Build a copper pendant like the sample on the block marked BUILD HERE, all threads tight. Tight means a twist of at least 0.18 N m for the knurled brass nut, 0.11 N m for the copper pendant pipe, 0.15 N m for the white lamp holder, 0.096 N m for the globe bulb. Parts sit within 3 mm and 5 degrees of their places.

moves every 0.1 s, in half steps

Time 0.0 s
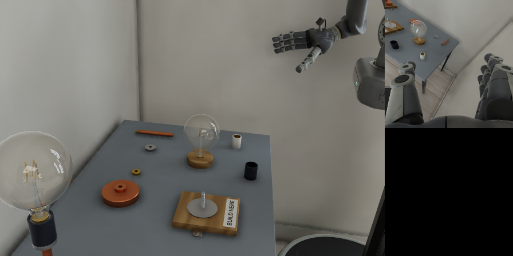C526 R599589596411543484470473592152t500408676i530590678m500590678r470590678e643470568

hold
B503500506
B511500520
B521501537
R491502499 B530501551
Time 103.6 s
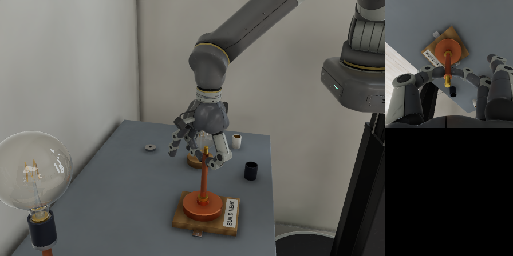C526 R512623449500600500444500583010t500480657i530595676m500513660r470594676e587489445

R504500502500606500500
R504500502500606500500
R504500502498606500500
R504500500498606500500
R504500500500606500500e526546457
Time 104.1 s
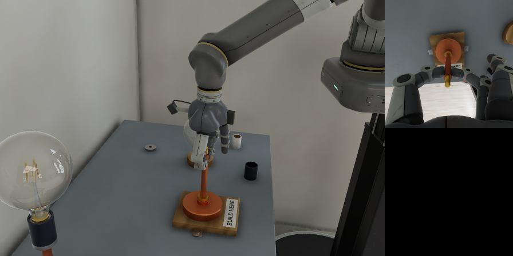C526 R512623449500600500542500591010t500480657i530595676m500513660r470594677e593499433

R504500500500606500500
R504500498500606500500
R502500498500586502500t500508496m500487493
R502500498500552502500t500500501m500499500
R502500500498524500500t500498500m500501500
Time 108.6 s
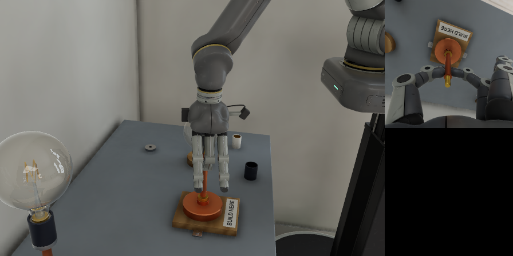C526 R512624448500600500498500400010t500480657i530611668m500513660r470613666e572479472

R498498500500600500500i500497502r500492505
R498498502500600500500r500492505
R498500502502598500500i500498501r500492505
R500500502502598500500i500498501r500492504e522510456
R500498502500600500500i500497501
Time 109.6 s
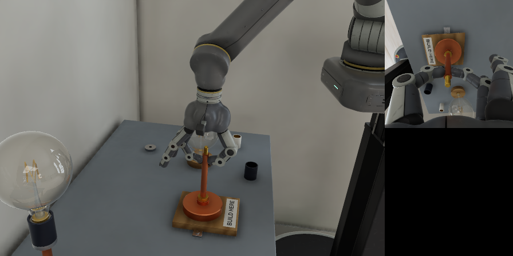C526 R512624448499600500407499537010t500480657i530599675m500513660r470595676e583485451

R502500502500598498500i500496501
R502500502500598498500
R502500502500598500500i500497501e524528458
R504500502500600500500
R504500502500600500500
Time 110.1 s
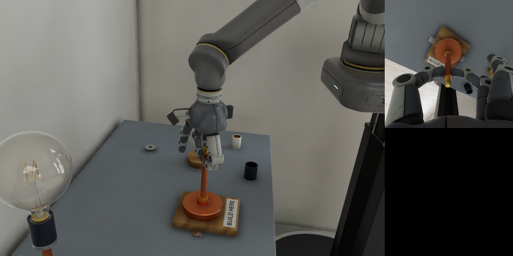C526 R512624449500600501477500597010t500480657i530595676m500513660r470595676e589493440

R504500502498598500500
R504500500498598500500
R502500500500588500500e523538464
R502500500500568500500
R502500500500556500500
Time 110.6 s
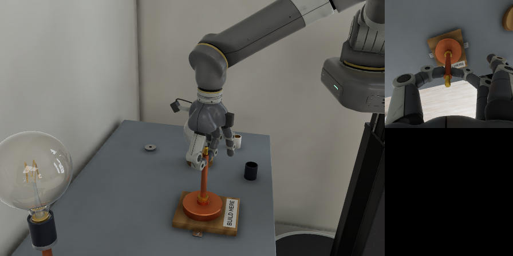C526 R513624449500600500554499584010t500480657i530595676m500513660r470595676e595502431

R502500500500552500500
R502498500500550502500
R502498500498550502500
R502500500498550500500
R502500500500546500500
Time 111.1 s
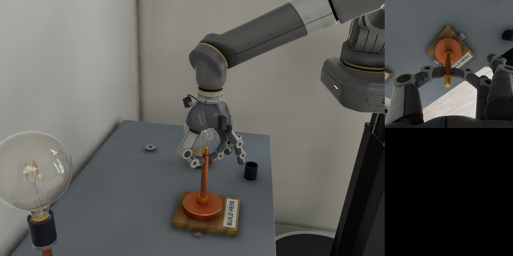C526 R513624449500600500587500549010t500480657i530595676m500513660r470595676e597508427

R502498500500536500500
R502498500500522500500
hold
R500498500500502502500
hold
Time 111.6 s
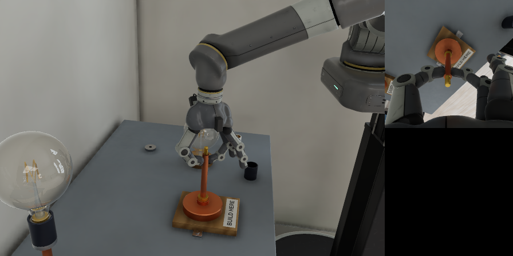C526 R513624448500600501593499536010t500480657i530595676m500513660r470595676e598511425

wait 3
R500498498
hold
hold
R500496498498502500500t500508496m500487493
Rt500500499m500499500
Rt500498500m500501500
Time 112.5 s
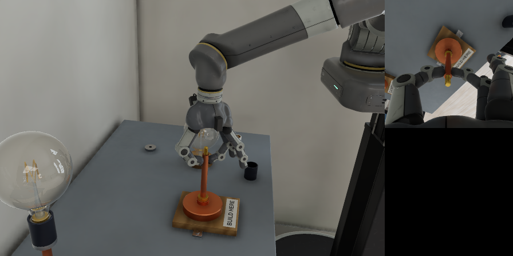C526 R513624448500600500593500536012t500479658i530595676m500515661r470595676e598511425

Rt500497500m500502500
Rt500497499m500503499
R500498502t500500499m500499499
R500488502t500493500i500510495m500509499r500510495
R502476502500498500500t500486502i500516491m500517500r500519489e510492499
R502456500500496500500i500517490m500517500r500520488e514478505
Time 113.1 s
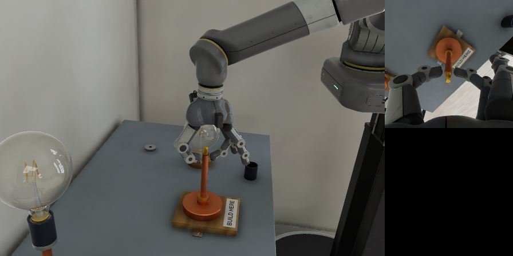C526 R513621448500600500593500536029t500472658i530603672m500524660r470604672e599509425

R500440500500492500500i500515490r500518488e513464513
R498440504500490500500i500511492m500504500r500512491
R495452512500486500500i500509494r500508494
R485466529500480500500t500499499i500506495
R475476552500472498500t500500499i500505496r500502498
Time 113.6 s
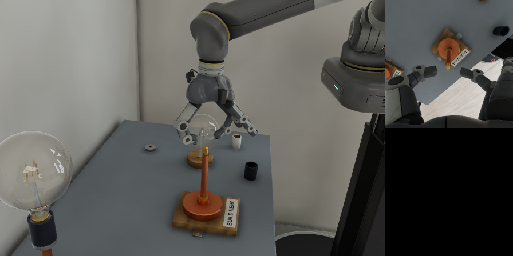C526 R511607451499600500588501547048t500463659i530623659m500534660r470624658e600500430

R464488573500462498500
R458498588500454500500i500505496r500501499
R456506592500450500500r500504496
R456512592500450500500i500502498
R456518592500450502500
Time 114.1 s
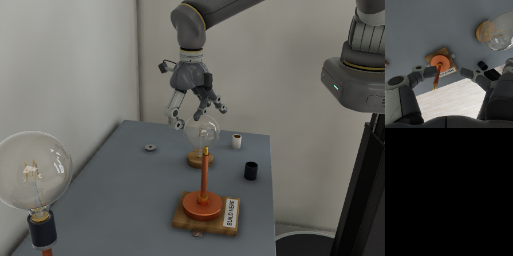C526 R500607474501600500560500580048t500463658i530625657m500534660r470622659e583493444

R456520590500450502500r500503498
R458524590502452500500
R458528588500452500500
R457532586500450502500e439516562
R458534588500450502500e441520563
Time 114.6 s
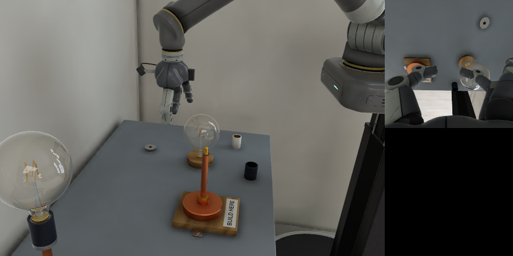C526 R487614498501600500515500599048t500463658i530625657m500534660r470624657e564495461

R459538586500450502500e444524567
R459542584500452502500e446528569
R461546582500452502500e448534571
R463552580500450502500
R465560575500450502500
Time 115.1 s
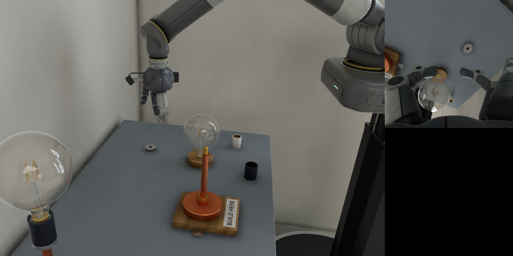C526 R476627521501600500467500594048t500463658i530625657m500534660r470625657e548504481

R466564569500452502500
R469572561500458502500
R474576550500466502500
R483574534500478502500
R490564519500488502500
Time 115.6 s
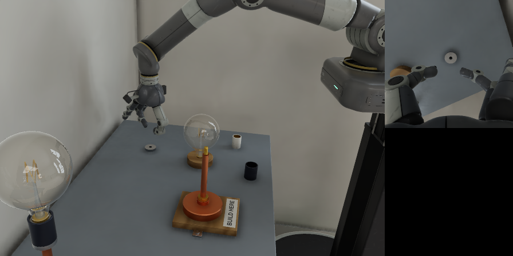C526 R468646537501600500436501577048t500463658i530625657m500534660r470625657e538520498

R497548508500494502500
R500532500
R500516500
R500506500
hold
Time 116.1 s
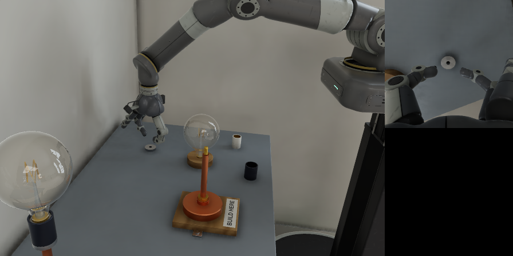C526 R467654538500600500434500575048t500463658i530625657m500534660r470625657e537526500

hold
hold
R500516500
R500530500
R500538500
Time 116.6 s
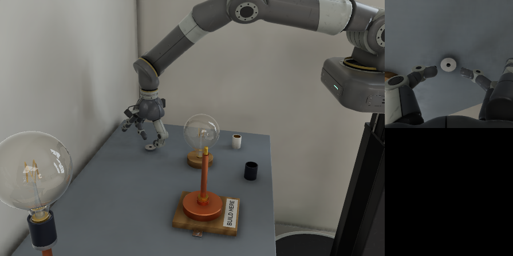C526 R468659538500600500434500575048t500463658i530625657m500534660r470625657e536528501

R498534500t500504500m500496500
R502526500m500495500
R500516500t500504500m500495500
R500508500t500506500m500495500
Rt500506500m500495500
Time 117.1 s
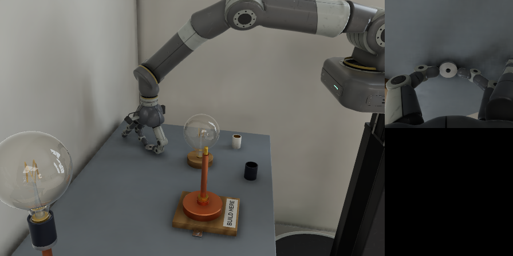C526 R468664538500600500434500575036t500469658i530625657m500528660r470625657e535533502

R500500500m500495500
Rt500499500m500499500
Rt500501499i500496503m500495498r500497503
Ri500494505r500493506
Rt500503499i500493506m500494498r500493506
Ri500493505r500494505
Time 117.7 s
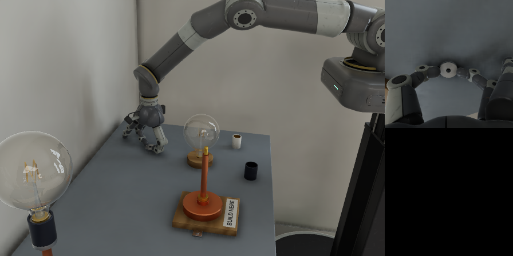C526 R468664538500600500434500575033t500470658i530620661m500526660r470619662e535533502

Ri500492506r500494504
hold
R500494500t500503499i500496503r500496503
R500482498r500497502
R501460494500496500500e507470483
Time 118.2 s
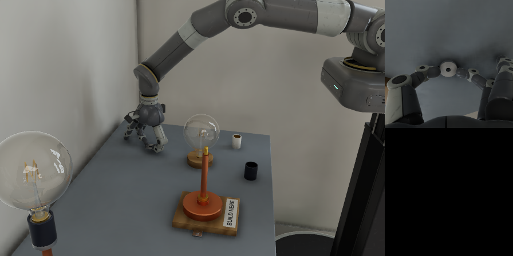C526 R468662538500600500434500575032t500470658i530611667m500525660r470612667e536531501

R505430490500490500500t500505498i500497502m500495498r500496502
R512412475500478500500i500496503m500494498r500496503
R519406462502462500500t500506498i500494503m500493497r500495503
R525410448502452498500i500495503m500491497r500494504
R530418435500448498500i500495503r500494503
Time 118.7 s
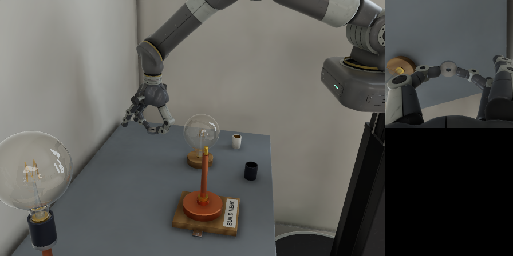C526 R472640530499600501416499555031t500471658i530605671m500525660r470606671e542510494

R534426429500446498500t500507497i500493504m500490496r500493503
R537430422500444498500m500489495r500494503
R539436418500444496500i500495502r500495503
R539444416502446496500i500496501r500496502
R541450414502446498500e549448468
